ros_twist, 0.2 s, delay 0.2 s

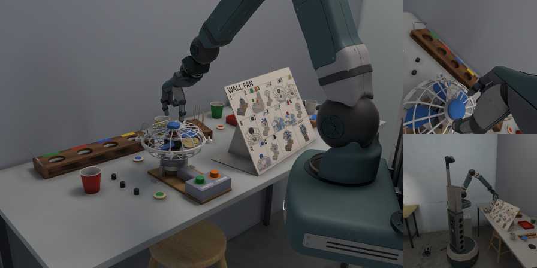R 518 -266 196, 0 0 -100, 85 -52 0, 34, tips 15 13 124, 15 81 126, 6 43 74. Base. Camera 123 785 580, 26 -89 -37, -96 -29 2

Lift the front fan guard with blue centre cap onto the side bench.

twist: {linear: {x: -0.001, y: -0.002, z: -0.037}, angular: {x: 0.00, y: 0.00, z: 0.00}}
gripper: {position: 0.023}
thumb: {thumb_x: 0.001, thumb_y: 0.016, thumb_z: 0.000}
index: {index_x: 0.000, index_y: -0.027, index_z: 0.000}
middle: {middle_x: 0.000, middle_y: 0.000, middle_z: 0.000}
cmd_vel: {linear: {x: 0.000, y: 0.000}, angular: {z: 0.00}}
